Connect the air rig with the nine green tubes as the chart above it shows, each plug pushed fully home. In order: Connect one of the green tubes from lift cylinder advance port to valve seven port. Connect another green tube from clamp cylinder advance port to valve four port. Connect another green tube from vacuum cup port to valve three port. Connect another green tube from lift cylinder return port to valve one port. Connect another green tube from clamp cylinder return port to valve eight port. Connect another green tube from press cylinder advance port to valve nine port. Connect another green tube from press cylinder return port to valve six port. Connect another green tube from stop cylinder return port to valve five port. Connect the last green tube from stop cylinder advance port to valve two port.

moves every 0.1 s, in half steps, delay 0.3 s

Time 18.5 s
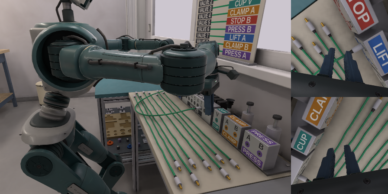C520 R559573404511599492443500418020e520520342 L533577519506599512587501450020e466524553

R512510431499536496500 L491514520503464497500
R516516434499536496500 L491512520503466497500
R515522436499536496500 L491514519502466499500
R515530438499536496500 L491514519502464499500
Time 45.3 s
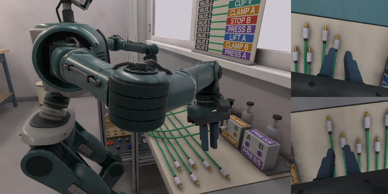C520 R547584366507598480406500467020e499525316 L507584527497598520598499517019e449523562

hold
hold
R499514506500502500500 L503514495500498502500
R498528510e508504508 L504530491500496502500
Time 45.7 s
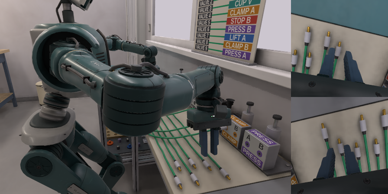C520 R546586363505598480403500475020e498526315 L505586530496598520597499524019e447523562

R500534508e508504508 L502536490
R501534504e505508505 L501534494
R498528501e501510502 L500528500
R500522500e500504500 L500522500
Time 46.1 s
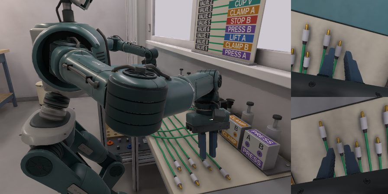C520 R546590365505598480403500476020e499526316 L505590528494598520597501526019e448523562

R500518500 L500516500
R500514500 L500514500
hold
L500502498
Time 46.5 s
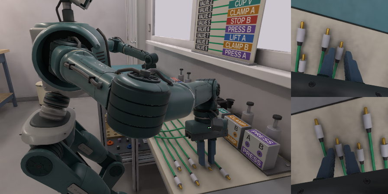C520 R546596365505598480403500476020e499528316 L505596528494598520597500526019e450525561

hold
hold
R500502500500502500480 L500502500500500500480
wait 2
L502502500
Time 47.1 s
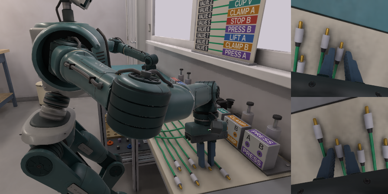C520 R546597365505598480403500476019e499528317 L505597528494598520597500526019e450526561

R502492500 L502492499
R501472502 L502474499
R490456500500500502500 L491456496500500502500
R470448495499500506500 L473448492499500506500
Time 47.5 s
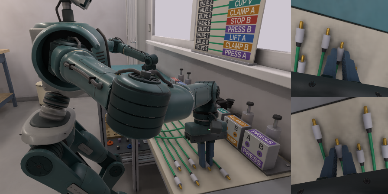C520 R546597365505598480403500476012e499528317 L505597528494598520597501526011e450526561

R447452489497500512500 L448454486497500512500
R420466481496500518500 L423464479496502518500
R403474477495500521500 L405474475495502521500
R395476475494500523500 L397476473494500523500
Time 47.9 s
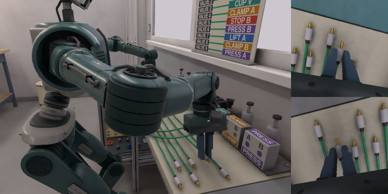C520 R543589365503598479403498476012e498526315 L503589527493598520597502526013e448524562

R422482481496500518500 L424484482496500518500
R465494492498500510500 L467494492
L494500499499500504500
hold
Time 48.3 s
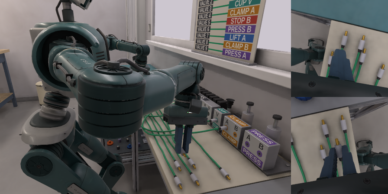C520 R523582360490597476404484476012e490524309 L483582522479596516596517524000e440522564

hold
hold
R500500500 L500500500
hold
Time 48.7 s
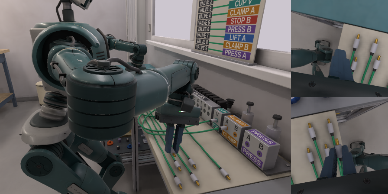C520 R519581359485596475405479477012e488523308 L479581521475596515595521524000e438522564

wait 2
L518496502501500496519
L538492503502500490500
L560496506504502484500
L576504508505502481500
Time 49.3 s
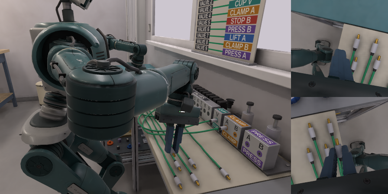C520 R519581359485596475405480477012e488523308 L479581521475596515595521524000e438522564

L576516508504500482500
L566524508504500484500
L546524505503502486500
L528518503502502490500
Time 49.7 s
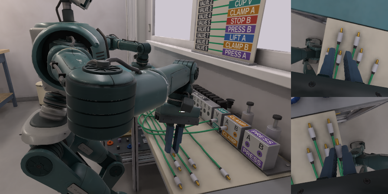C520 R519581359486596475405480477012e488523308 L492580522486597518597510524019e444522563

L514512501
hold
L500500500
hold
